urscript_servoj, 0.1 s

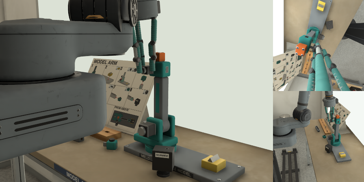R joints -5 -28 7 122 -19 52 54, 483 162 284, 13 0 -99, -50 -86 -6, 29. Torso joints 861. Base. Camera -136 -424 373, 69 70 -19, 71 -71 -1
servoj([-0.0821, -0.4973, 0.1295, 2.1361, -0.3388, 0.9002, 0.9432])
rq_move(198)
set_torso([0.861])
set_base([0.000, 0.000, 0.0000])

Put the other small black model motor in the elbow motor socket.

servoj([-0.0789, -0.4910, 0.1446, 2.1160, -0.3392, 0.9043, 0.9319])
rq_move(205)
set_base([0.000, 0.000, 0.0001])
